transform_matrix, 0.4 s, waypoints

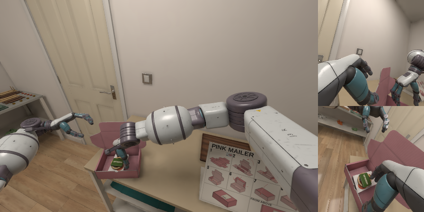R 620 124 933, -13 -2 -99, 87 47 -12, 83, tips 21 6 154, 30 109 154, 6 109 155. L 765 334 1050, -25 -82 -51, -67 53 -52, 62, tips 21 -17 154, 30 -99 155, 6 -99 155. Base. Camera 154 -12 1543, 85 -11 -52, -13 -99 0
right matrix: -0.467 0.875 -0.128 0.620 0.883 0.469 -0.020 0.124 0.043 -0.123 -0.992 0.933; gripper: 0.083; thumb: 0.021 0.006 0.154; index: 0.030 0.109 0.154; middle: 0.006 0.109 0.155
left matrix: -0.699 -0.668 -0.254 0.765 -0.211 0.533 -0.819 0.334 0.683 -0.519 -0.514 1.050; gripper: 0.062; thumb: 0.021 -0.017 0.154; index: 0.030 -0.099 0.155; middle: 0.006 -0.099 0.155
base: 0.000 0.000 0.000

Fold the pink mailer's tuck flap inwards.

right matrix: -0.035 0.981 -0.189 0.595 0.999 0.038 0.008 0.097 0.015 -0.189 -0.982 0.942
left matrix: -0.695 -0.667 -0.269 0.769 -0.188 0.529 -0.827 0.333 0.694 -0.524 -0.493 1.052; gripper: 0.063; thumb: 0.022 -0.016 0.153; index: 0.030 -0.100 0.155; middle: 0.006 -0.100 0.155
